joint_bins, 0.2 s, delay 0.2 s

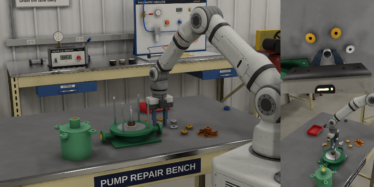R joints 7 49 86 0 46 12, 670 -73 15, 0 0 -100, -33 -95 0, 39. Torso joints 569. Camera -557 1069 544, 74 -63 -23, -65 -76 -2

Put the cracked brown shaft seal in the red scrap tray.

128 127 128 128 129 128 106 128
